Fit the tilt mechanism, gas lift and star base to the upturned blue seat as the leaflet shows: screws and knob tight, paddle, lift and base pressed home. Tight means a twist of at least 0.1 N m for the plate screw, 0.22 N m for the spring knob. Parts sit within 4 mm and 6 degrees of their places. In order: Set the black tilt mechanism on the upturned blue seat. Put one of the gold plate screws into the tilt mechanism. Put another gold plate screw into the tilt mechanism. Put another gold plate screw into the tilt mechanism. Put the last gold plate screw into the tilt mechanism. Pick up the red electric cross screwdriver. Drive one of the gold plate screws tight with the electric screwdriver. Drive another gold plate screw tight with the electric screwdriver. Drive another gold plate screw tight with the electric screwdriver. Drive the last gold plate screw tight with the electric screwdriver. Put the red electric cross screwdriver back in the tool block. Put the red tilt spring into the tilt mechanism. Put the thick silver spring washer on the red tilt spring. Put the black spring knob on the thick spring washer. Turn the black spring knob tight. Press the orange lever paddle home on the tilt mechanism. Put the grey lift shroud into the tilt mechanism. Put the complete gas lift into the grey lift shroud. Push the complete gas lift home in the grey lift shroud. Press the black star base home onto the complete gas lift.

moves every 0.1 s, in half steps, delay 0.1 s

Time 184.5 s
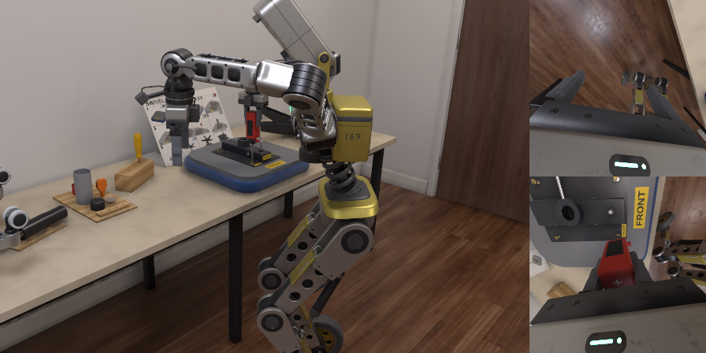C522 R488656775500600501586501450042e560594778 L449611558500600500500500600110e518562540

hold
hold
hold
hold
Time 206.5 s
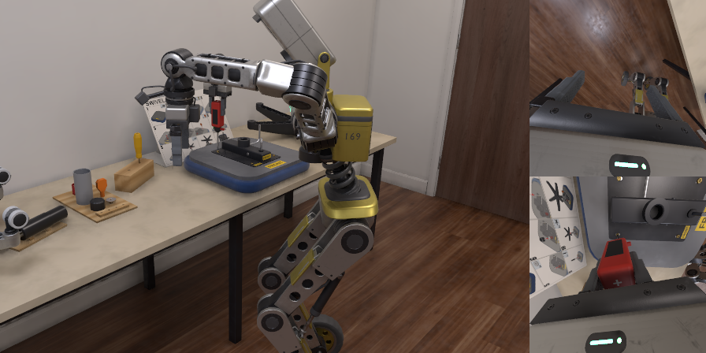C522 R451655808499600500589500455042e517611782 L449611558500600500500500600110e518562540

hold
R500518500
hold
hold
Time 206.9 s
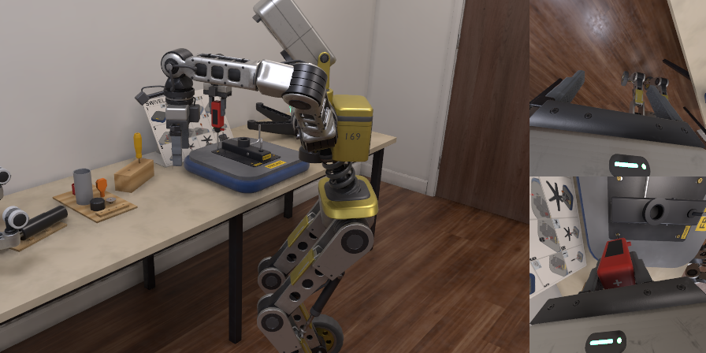C522 R451656808499600500589501455042e517611782 L449611558500600500500500600110e518562540

hold
hold
hold
R499516502
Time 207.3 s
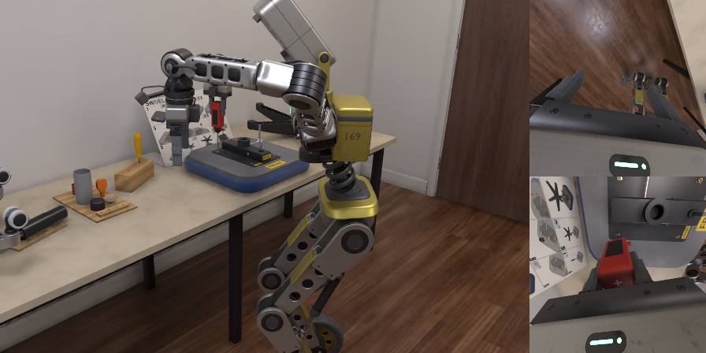C522 R451656808499600500589501455042e517611782 L449611558500600500500500600110e518562540

hold
hold
hold
hold
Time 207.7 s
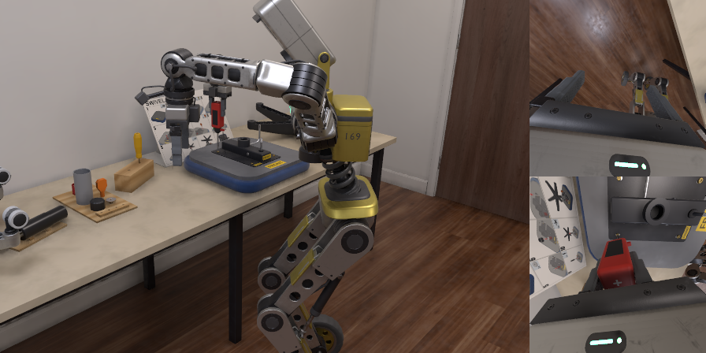C522 R451656808500600500589500455042e517611782 L449610558500600500500500600110e518562540

hold
hold
hold
hold
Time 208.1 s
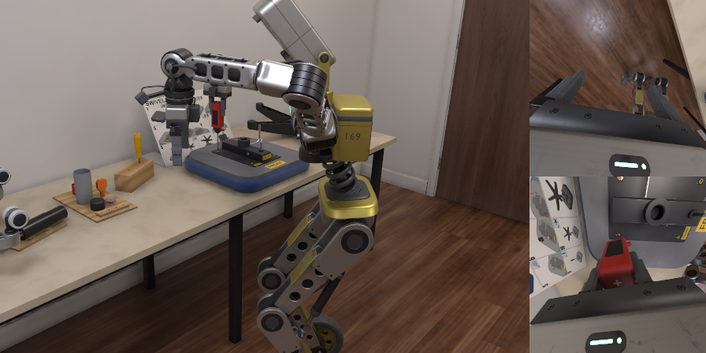C522 R450656808500600500590500456042e517611782 L449610558500600500500500600110e518562540

hold
hold
hold
hold
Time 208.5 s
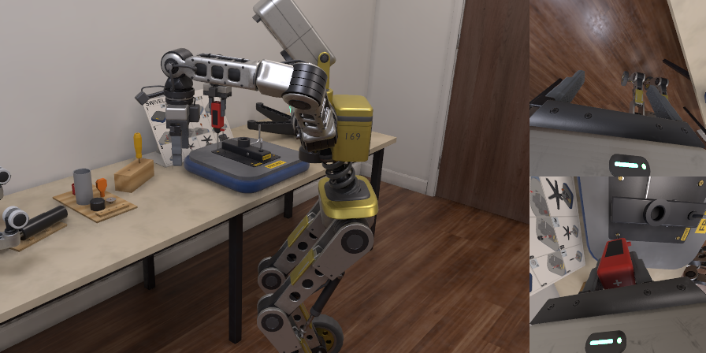C522 R450656808500600500590500457042e517611782 L449610558500600500500500600110e518562540

hold
R500508500
R500504500500502500500
R500494500500500500500
R502486501
R502478501
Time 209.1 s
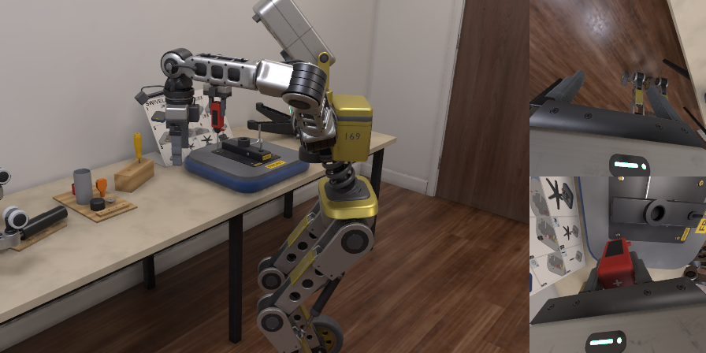C522 R450656808500600500590500457042e517611782 L448610559500600500500500600110e518562540

R500474500500500500500
hold
hold
hold
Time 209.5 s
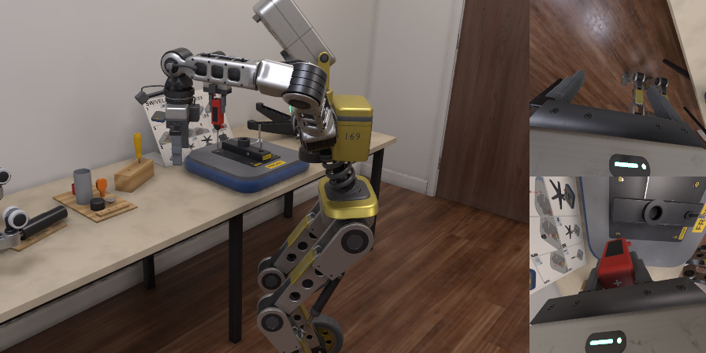C522 R450653808500600500590500457042e516610782 L448610558500600500500500600110e518562540

hold
hold
R500498500
R512492486
R531480461
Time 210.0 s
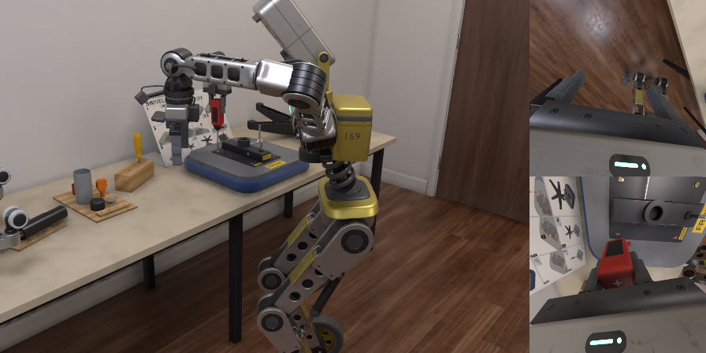C522 R451653807500600500590500457042e518610782 L448610558500600500500500600110e518562540

R552474440
R563476425
R565480419
R565480419
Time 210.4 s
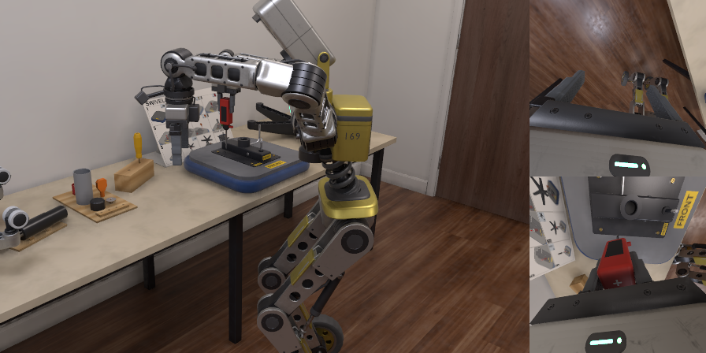C522 R464648792500600501590501457042e535602783 L448610558500600500500500600110e518562540

R555482434
R538488453
R519494475
R508496491
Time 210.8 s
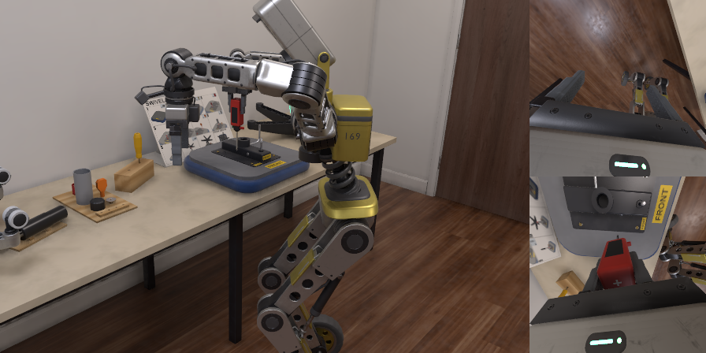C522 R473646782500600500590500457042e545596782 L448610558500600500500500600110e518562540

hold
hold
B500500502
B500500511
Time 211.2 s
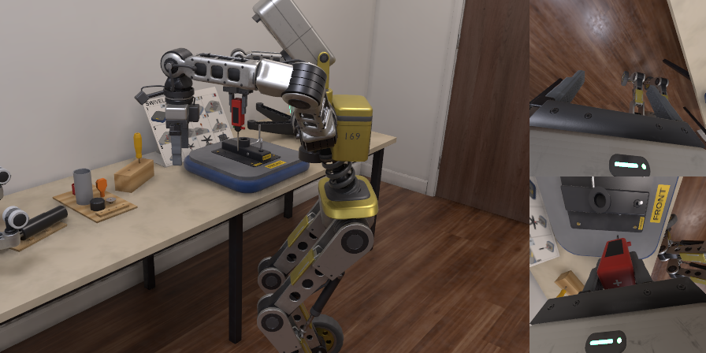C522 R473646781500600500590500457042e545596782 L449610558500600500500500600110e518562539

B501500528
R500498497 L501500498 B501500542
R498498496 B501500544
R498498499 L501500498 B501500534
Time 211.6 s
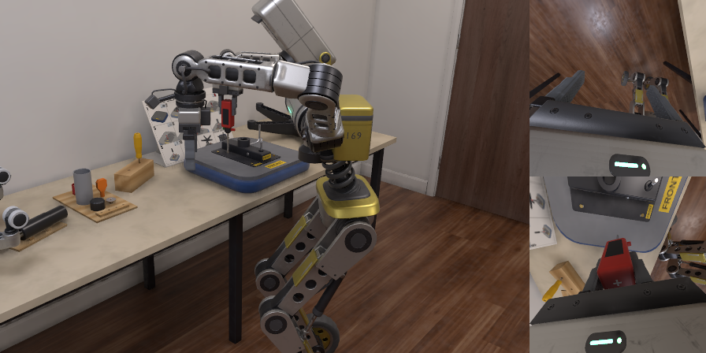C522 R459646772500600500594500467042e530596781 L459610548500600500489500599110e530562537

B501500517
B506500510
R503498503 L499500502 B516500517
R498498499 L498502499 B530501532
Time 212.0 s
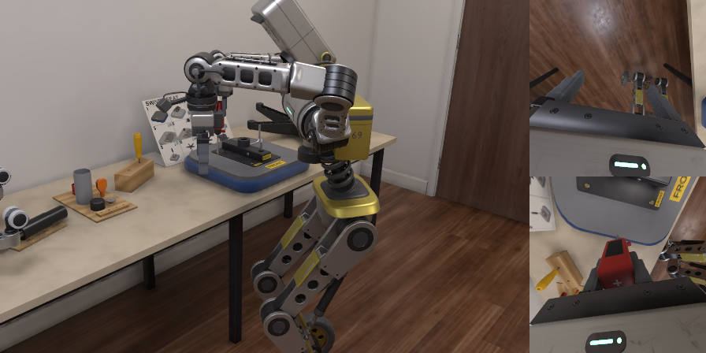C522 R450646768500600500596500472042e521596780 L462610544500600500484500599110e533562536

B542502546
B551503557
B557503564
R498498499 B561504569
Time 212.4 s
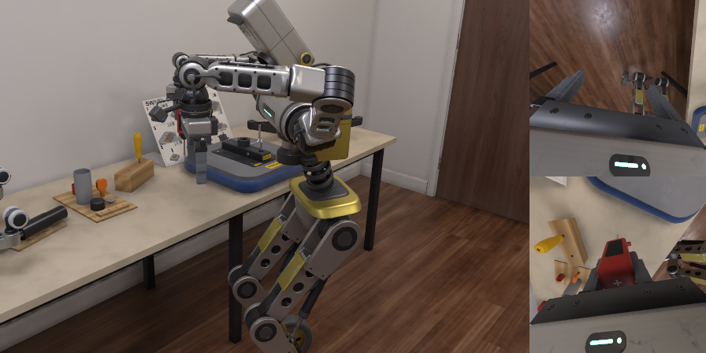C522 R411646745500600500599500489042e479596769 L461610527500600500468500595110e532563531

L500502497 B562504570
R500498497 B560504568
B556503563
B549503555
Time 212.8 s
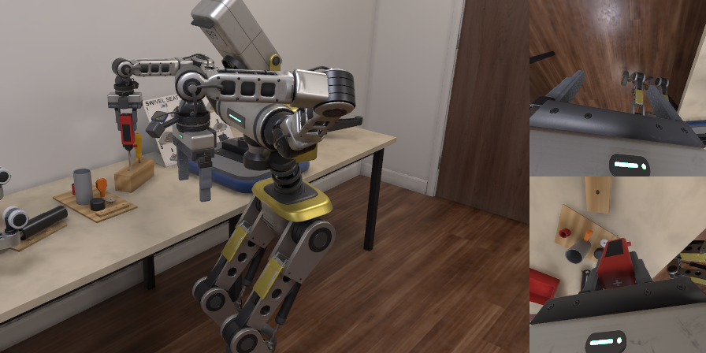C522 R369646709500600500600500509042e430597747 L463611505500600500449500586110e532563525

B539502544
R503496503 L502498501 B527501531
B515500517
R503498505
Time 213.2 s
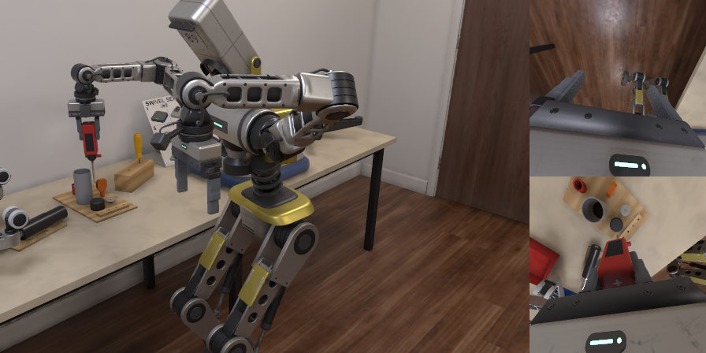C522 R351646688500600500598500520042e408596732 L465611495500600500440500580110e532563521

L500500503
hold
hold
hold
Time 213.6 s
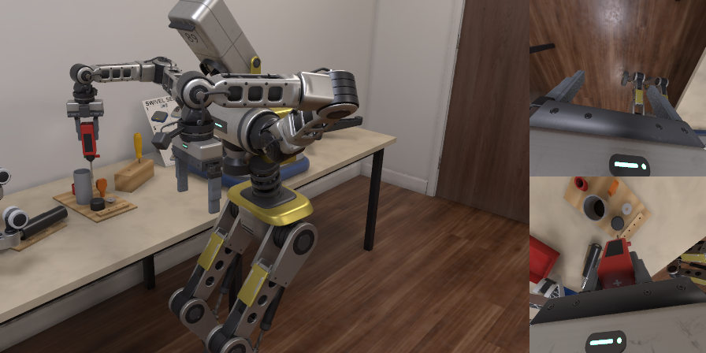C522 R352646689500600500598500519042e409596732 L465611495500600500441500580110e532562521

hold
hold
R505498512500502500500
R509498529500506500500
R518496555500512500500
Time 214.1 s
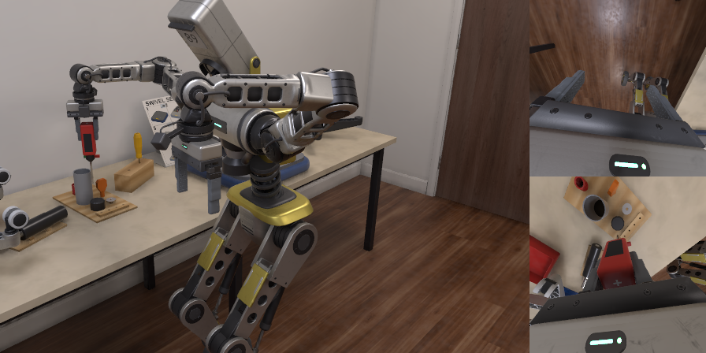C522 R352646691500600500598500518042e412595733 L465611495500600500441500580110e532562521

R524496576500518500500
R528496590500520500500
R530498597500520500500
R531498598500520500500e562486511
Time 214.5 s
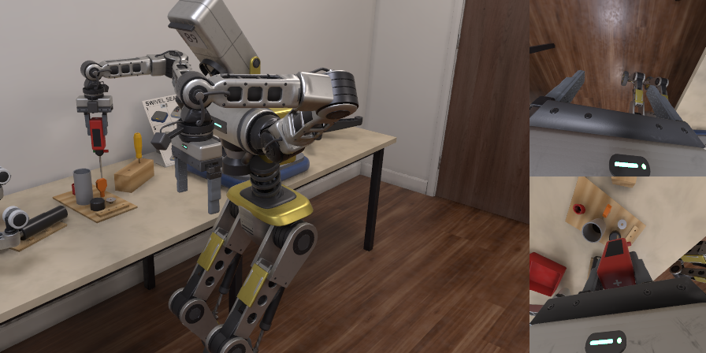C522 R357646708500600499600500505042e425588737 L465611495500600500441500580110e532562521

R531496598500522500500
R530496597500522500500
R530498597503520500500
R530498597503520500500
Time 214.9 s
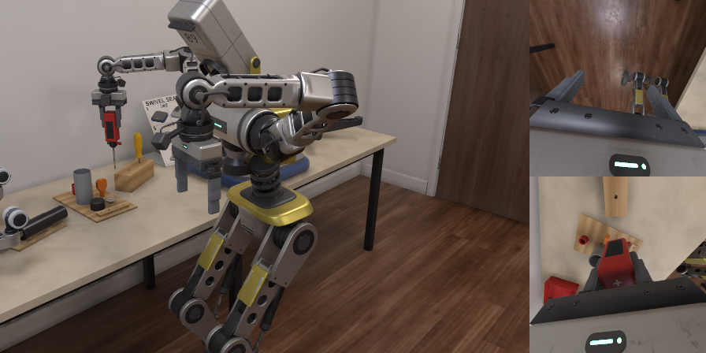C522 R364646730500600499599500489042e436586738 L465611495500600500441500580110e532562521

R529498592500520500500e527502502
R523508568500516500500e516508503
R513518540500510500500
R504512517
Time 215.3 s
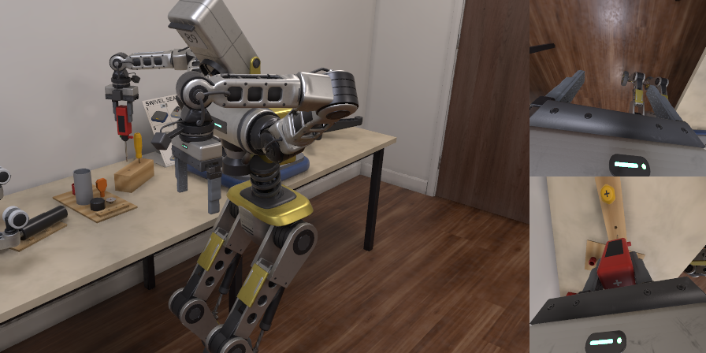C522 R369647747500600499597500476042e440587739 L465611495500600500441500580110e532563521

R502502504
hold
hold
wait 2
R500504500
